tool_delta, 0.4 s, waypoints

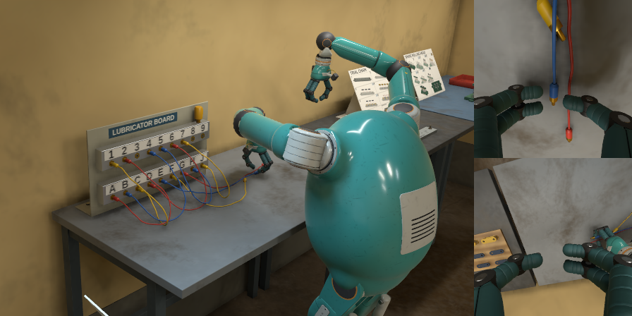R 343 559 2102, -3 100 4, -77 0 -63, 24, tips 0 -21 129, 12 20 130, -12 20 130. L 123 842 2053, 9 99 10, -78 1 63, 24, tips 0 21 129, 12 -20 131, -12 -20 131. Base. Camera 861, 2 36 93, 100 -5 0

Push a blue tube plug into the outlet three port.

R500500499500500500499t500500500i500500500m500500500 L505500523500500499501t500500501i500500500m500500500
